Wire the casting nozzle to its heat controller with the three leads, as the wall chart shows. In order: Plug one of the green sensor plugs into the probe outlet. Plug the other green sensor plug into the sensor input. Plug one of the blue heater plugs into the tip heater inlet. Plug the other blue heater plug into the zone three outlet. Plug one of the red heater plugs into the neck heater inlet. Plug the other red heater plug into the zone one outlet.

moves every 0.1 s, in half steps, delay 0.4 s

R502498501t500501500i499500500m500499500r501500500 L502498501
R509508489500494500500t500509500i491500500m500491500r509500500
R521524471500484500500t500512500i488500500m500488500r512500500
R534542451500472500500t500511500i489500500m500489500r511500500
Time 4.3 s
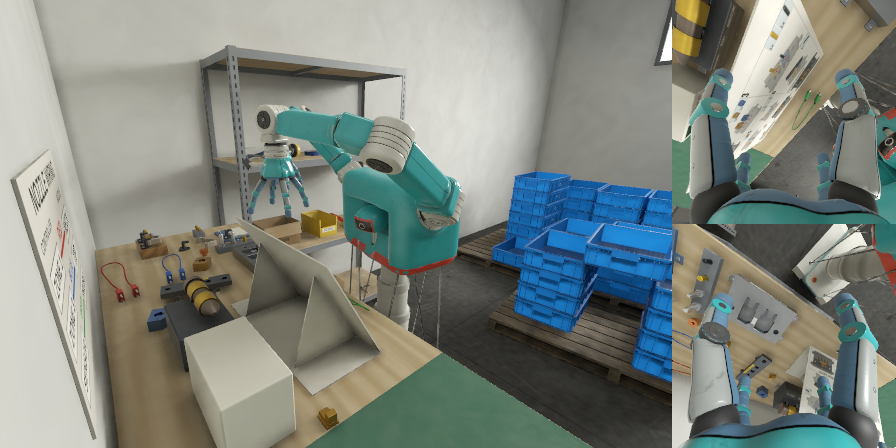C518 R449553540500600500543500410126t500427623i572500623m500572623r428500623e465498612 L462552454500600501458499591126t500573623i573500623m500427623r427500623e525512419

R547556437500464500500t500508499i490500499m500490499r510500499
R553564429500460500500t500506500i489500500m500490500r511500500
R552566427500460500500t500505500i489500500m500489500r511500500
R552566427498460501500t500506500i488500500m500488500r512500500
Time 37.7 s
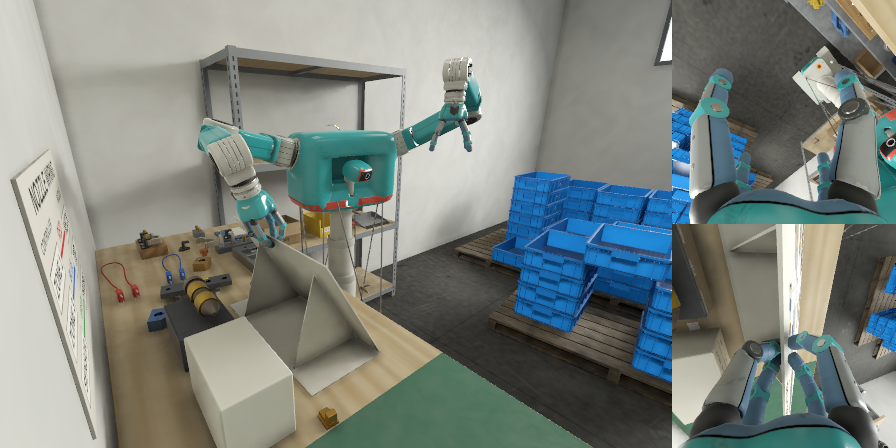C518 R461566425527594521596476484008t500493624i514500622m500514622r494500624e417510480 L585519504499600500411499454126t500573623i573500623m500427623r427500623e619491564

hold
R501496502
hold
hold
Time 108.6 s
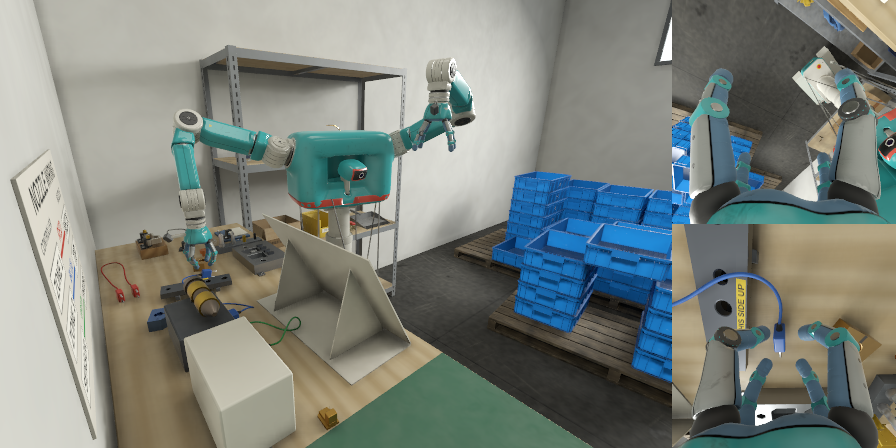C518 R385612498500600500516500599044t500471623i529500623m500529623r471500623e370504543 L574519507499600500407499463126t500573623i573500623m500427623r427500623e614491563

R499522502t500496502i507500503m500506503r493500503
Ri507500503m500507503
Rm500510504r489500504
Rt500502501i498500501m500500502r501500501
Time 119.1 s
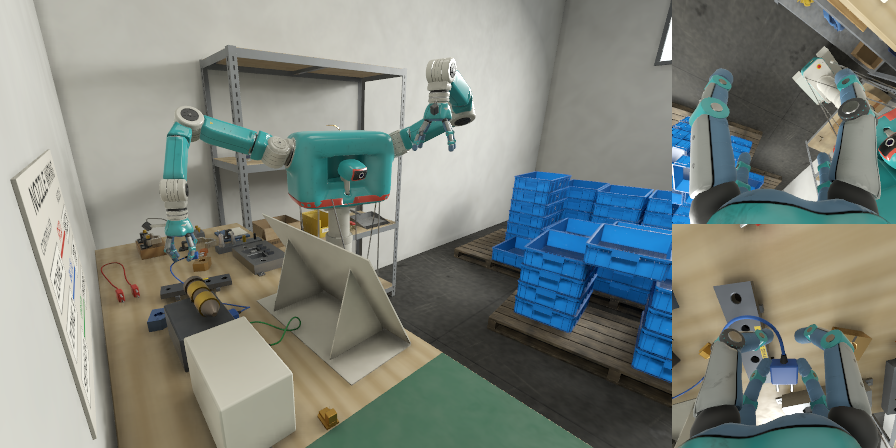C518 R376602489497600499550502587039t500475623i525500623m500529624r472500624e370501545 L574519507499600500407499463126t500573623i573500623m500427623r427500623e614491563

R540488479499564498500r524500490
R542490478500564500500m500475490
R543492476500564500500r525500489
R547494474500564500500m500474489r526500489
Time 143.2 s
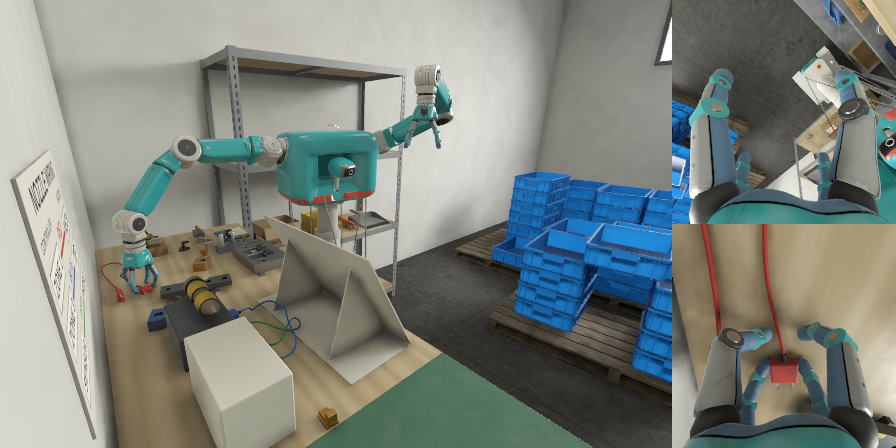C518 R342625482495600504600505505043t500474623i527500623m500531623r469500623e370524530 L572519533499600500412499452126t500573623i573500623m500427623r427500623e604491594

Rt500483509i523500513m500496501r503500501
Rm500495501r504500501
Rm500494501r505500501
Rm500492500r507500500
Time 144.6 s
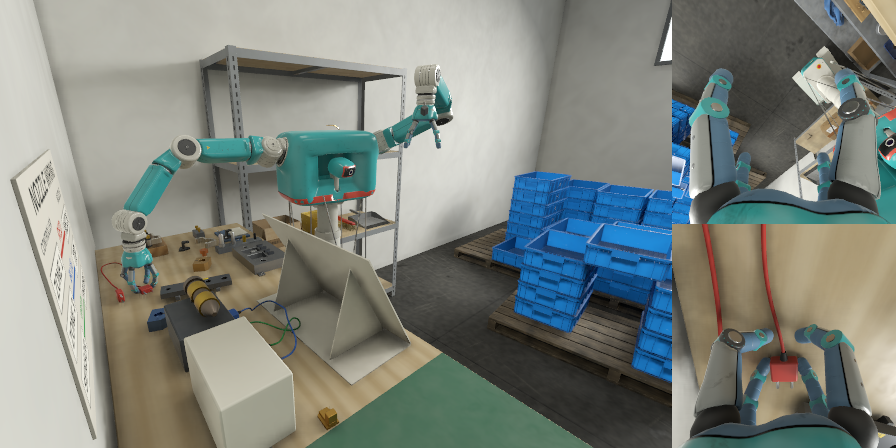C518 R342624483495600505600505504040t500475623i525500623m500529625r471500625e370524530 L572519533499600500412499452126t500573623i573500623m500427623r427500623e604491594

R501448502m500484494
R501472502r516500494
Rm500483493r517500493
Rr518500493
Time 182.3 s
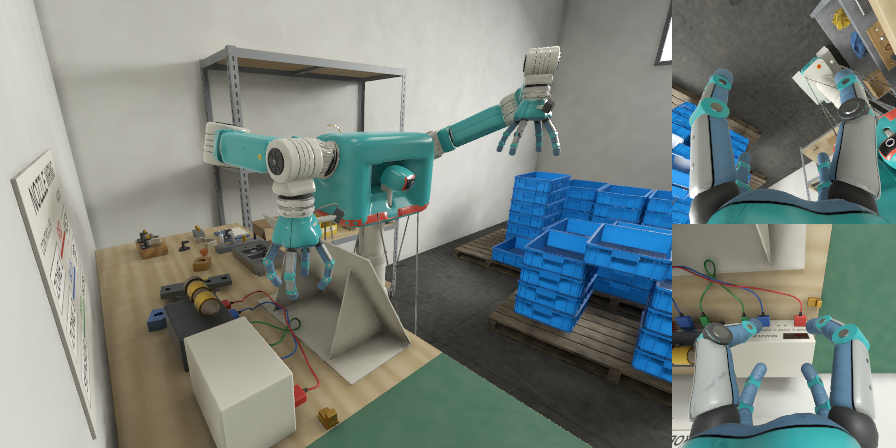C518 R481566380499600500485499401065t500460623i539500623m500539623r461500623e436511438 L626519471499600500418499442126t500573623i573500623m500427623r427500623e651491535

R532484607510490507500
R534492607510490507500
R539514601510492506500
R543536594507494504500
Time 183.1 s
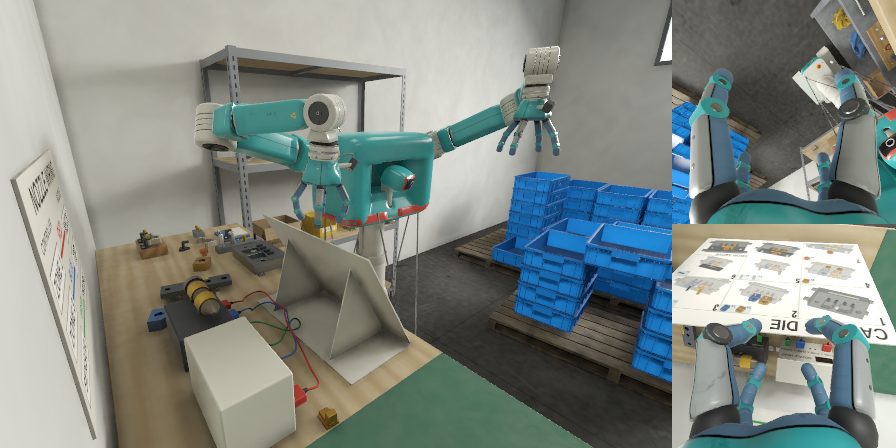C518 R491550420492599509496508400065t500460623i539500623m500539623r461500623e429503446 L626519472499600500418499442126t500573623i573500623m500427623r427500623e651491535

R524582549505496503500e531534469
R503576532502498501500
R484566517
R478550504
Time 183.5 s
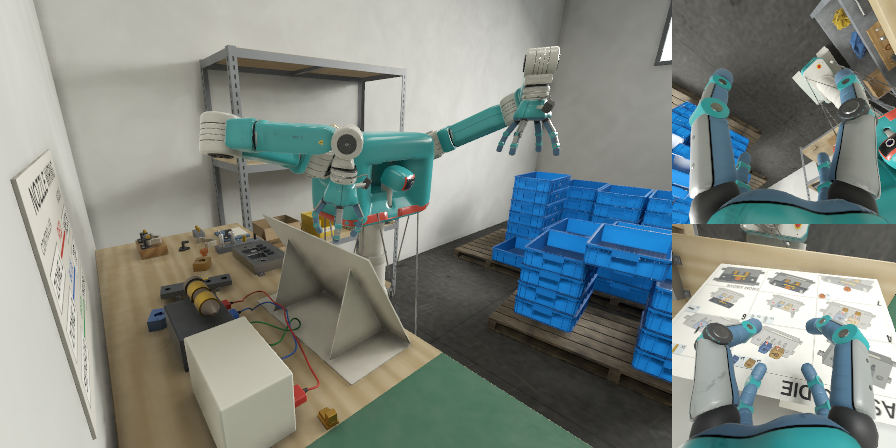C518 R500566436488598513499513401065t500460623i539500623m500539623r461500623e434508440 L626519471499600500418499442126t500573623i573500623m500427623r427500623e651491536

R484528500
hold
hold
hold
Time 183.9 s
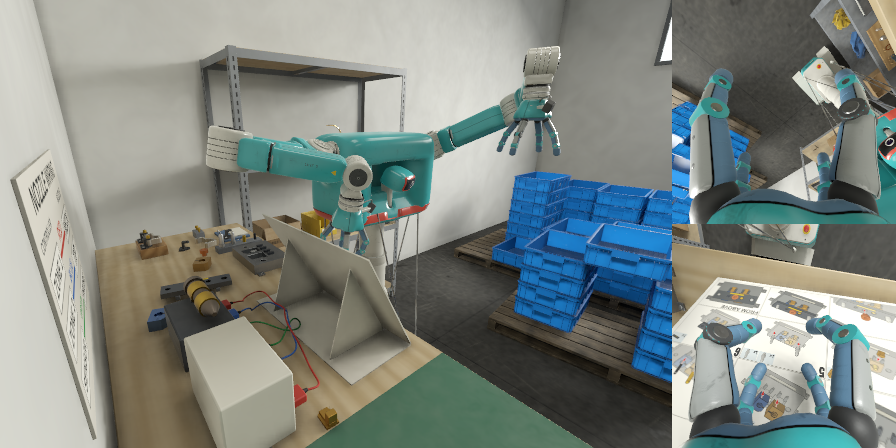C518 R502582444486598516500516401065t500460623i539500623m500539623r461500623e438515435 L626519471499600500418499442126t500573623i573500623m500427623r427500623e651491536

R490496493
R479496485
R472498483
R469498484
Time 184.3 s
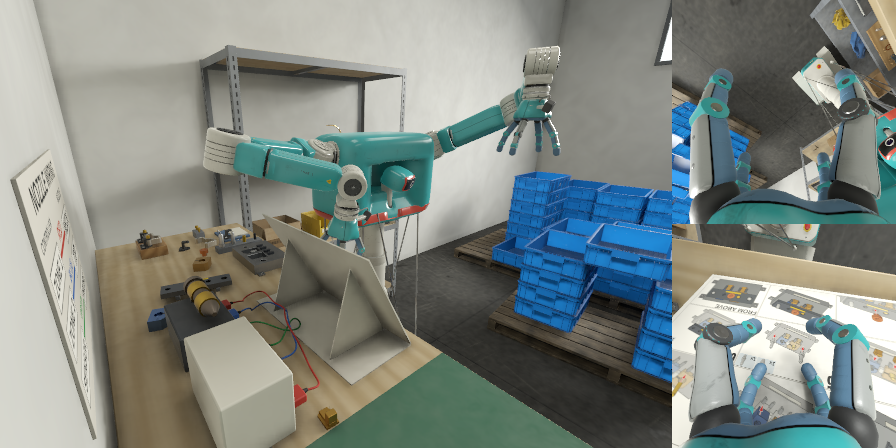C518 R500586444486598516500516401065t500460623i539500623m500539623r461500623e437516436 L626519471499600500418499442126t500573623i573500623m500427623r427500623e651491536

R465498485r499500500
R465498485
R467498484r498500500
R469498486
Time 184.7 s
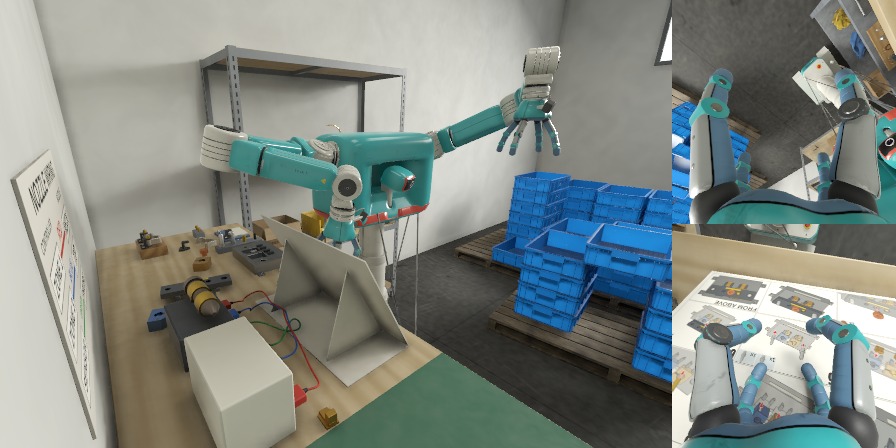C518 R497586441486598515500516401065t500460623i539500623m500539623r461500623e434514439 L626519471499600500418499442126t500573623i573500623m500427623r427500623e651491535

R481498491r497500500
hold
hold
Rr497500500
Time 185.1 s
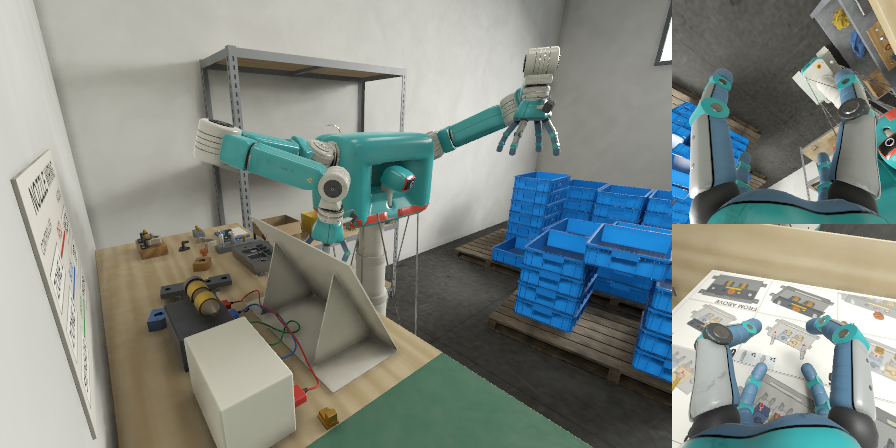C518 R489586438486598516500516401065t500460623i539500623m500539623r462500623e429511444 L626519471499600500418499442126t500573623i573500623m500427623r427500623e651491535

R499498502
hold
R508492506
R527484513
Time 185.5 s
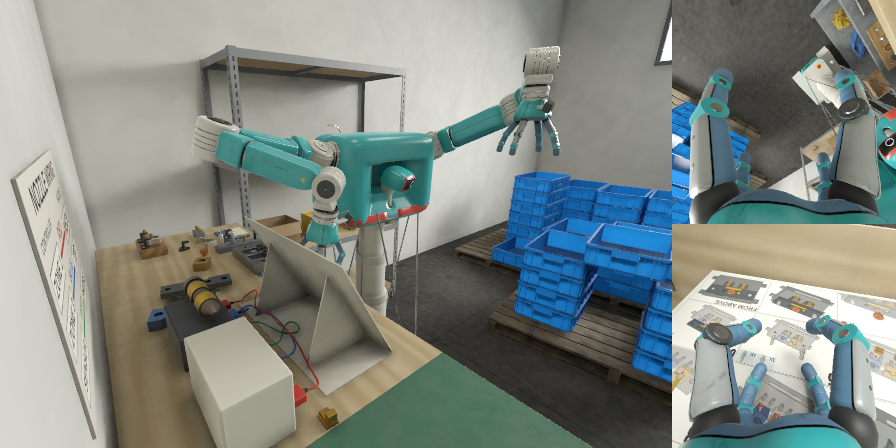C518 R487586436486598516500516401065t500460623i539500623m500539623r461500623e428510445 L626519471499600500418499442126t500573623i573500623m500427623r427500623e651491535

R540468510t500492500i509500500m500509500r492500500
R543450498t500484500i517500500m500517500r485500500
R540436487t500485500
R538430479
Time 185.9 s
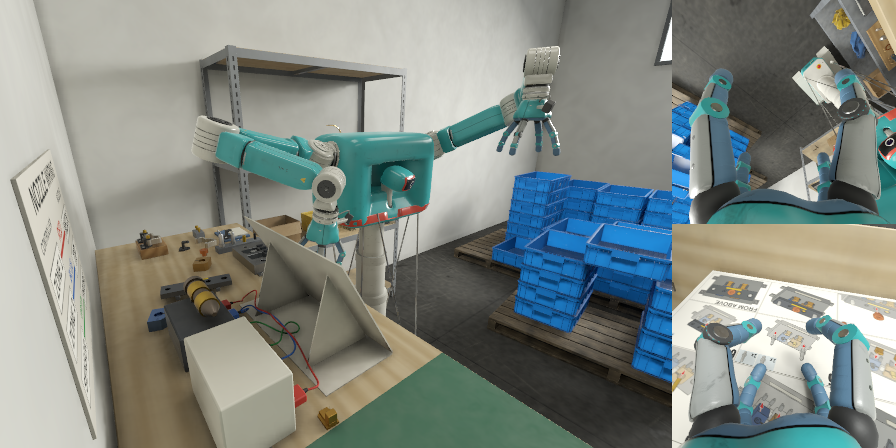C518 R488586437486598516500516401065t500460623i539500623m500539623r459500623e428510445 L626519471499600500418499442126t500573623i573500623m500427623r427500623e651491535

R533434478
R526444482
R516464489
R507482496
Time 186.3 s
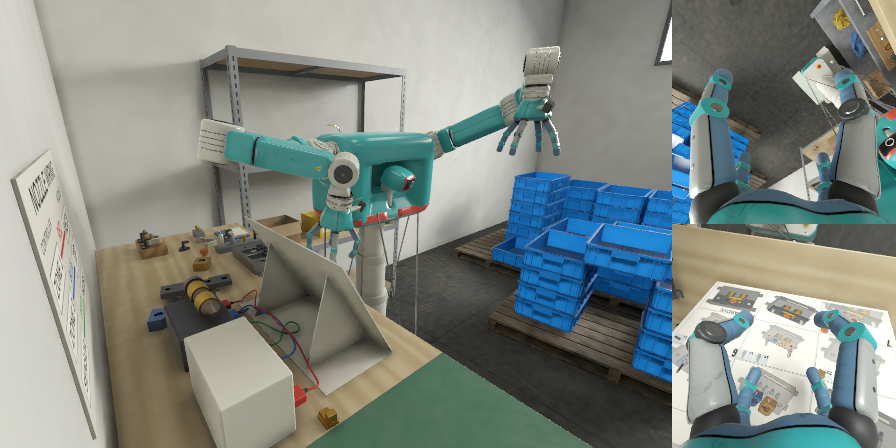C518 R496576436486598515500516401091t500447623i552500624m500552623r448500623e433511440 L626519471499600500418499442126t500573623i573500623m500427623r427500623e651491536

hold
hold
hold
hold
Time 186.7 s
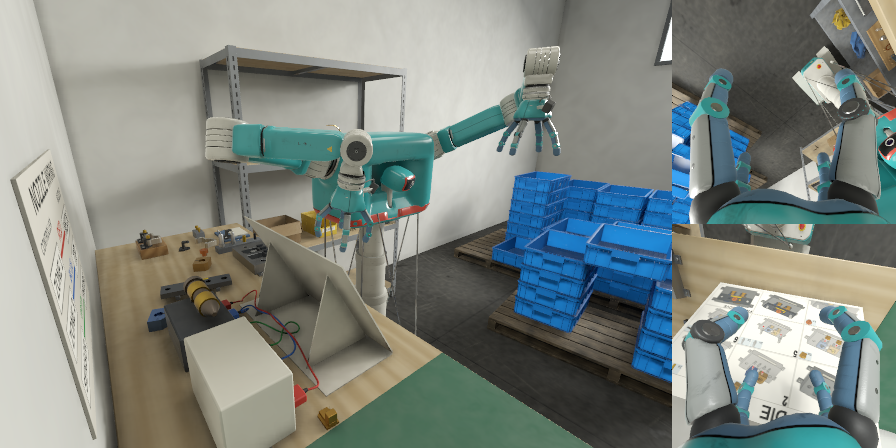C518 R502565432486598516500516401098t500444623i556500623m500556623r444500623e438510437 L626519471499600500418499442126t500573623i573500623m500427623r427500623e651491536

hold
R499500502
hold
hold
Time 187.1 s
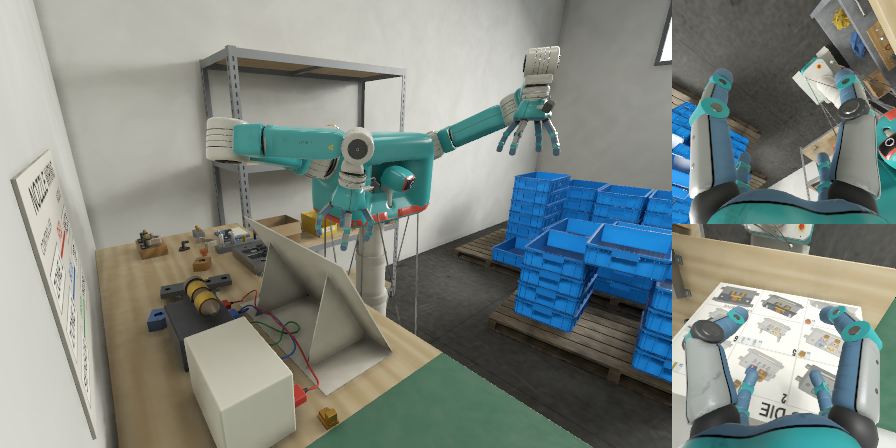C518 R503565432486598516500516401098t500444623i556500623m500556623r444500623e438510436 L626519471499600500418499442126t500573623i573500623m500427623r427500623e651491536

hold
hold
hold
hold
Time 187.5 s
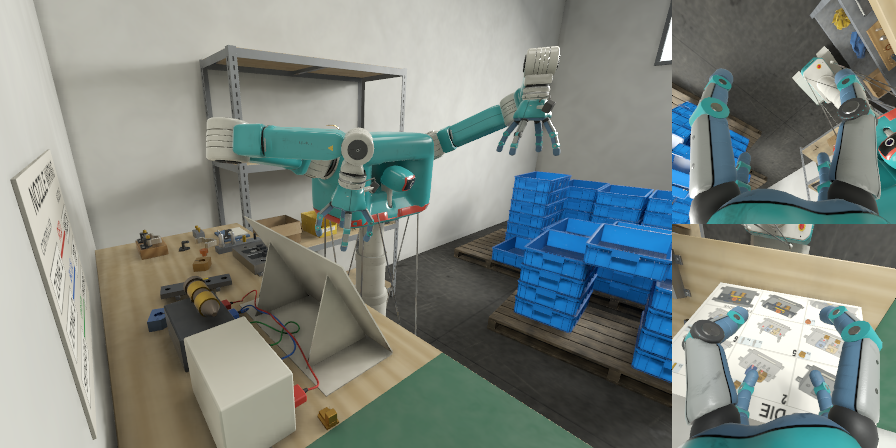C518 R503565432486598516500516401098t500444623i556500623m500556623r444500623e438510436 L626519471499600500418499442126t500573623i573500623m500427623r427500623e651491535

hold
hold
hold
hold
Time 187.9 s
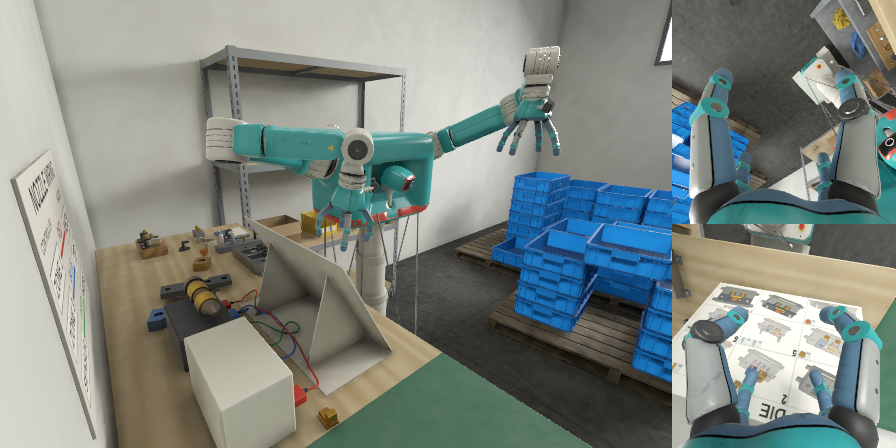C518 R503565432486598516500516401098t500444623i556500623m500556623r444500623e438510436 L626519471499600500418499442126t500573623i573500623m500427623r427500623e651491535

hold
hold
hold
hold
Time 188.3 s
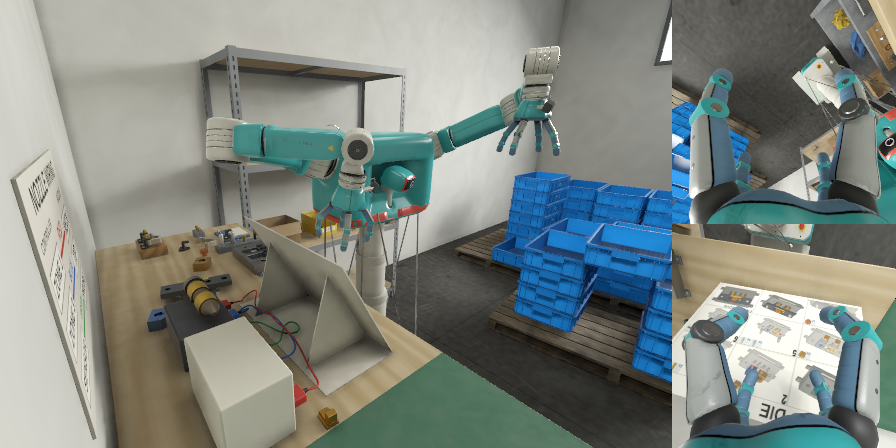C518 R503565432486598516500516401098t500444623i556500623m500556623r444500623e438510436 L626519471499600500418499442126t500573623i573500623m500427623r427500623e651491535

done
